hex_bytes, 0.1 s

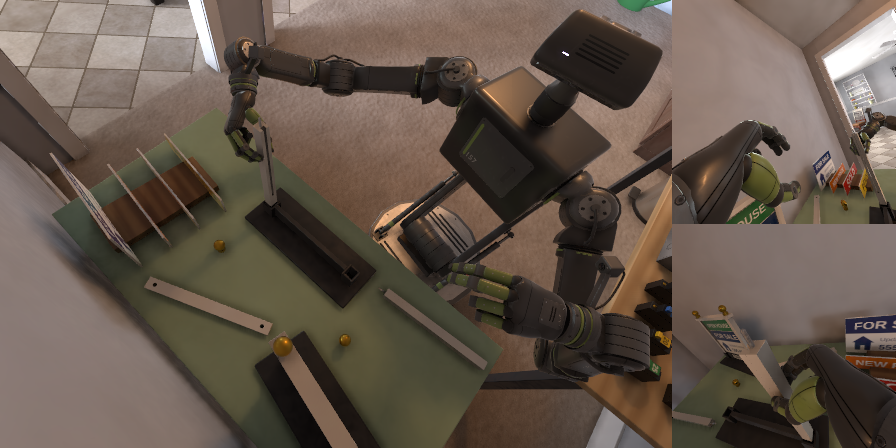R -107 664 496, 60 58 -55, -67 0 -74, 18, tips 15 29 124, 23 62 126, 6 62 125, -10 43 56, -22 42 51. L 245 497 154, -70 57 42, 64 77 2, 46, tips 15 -16 124, 24 -77 126, 6 -77 125, -10 -40 66, -21 -39 60. Base. Camera 961, 9 90 43, 100 -10 0

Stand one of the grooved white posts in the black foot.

7DE802813800800800F6680080080080080080080080080080080080080080080080080080080080080084C800800800800800800800800800800800800800800800800800800
